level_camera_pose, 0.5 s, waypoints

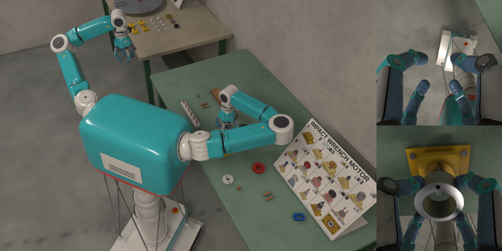R 162 1199 1100, 0 100 0, -42 0 -91, 54, tips 0 -33 123, 33 0 123, 0 34 123, -34 0 123. L -332 997 1404, 1 100 0, 87 -1 49, 43, tips 0 28 123, 28 0 123, 0 -28 123, -29 0 123. Base. Camera 1329, -1 73 68, 100 2 0
R540800525500600500458500409054t500500500i500500500m500500500r500500500 L417749601501600500587499549043t500500500i500500500m500500500r500500500 B500500500

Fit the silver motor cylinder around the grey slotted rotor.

R540803525500600500458500409039t500518494i474500490m500474490r527500489 L417749601501600500587499549044r499500500
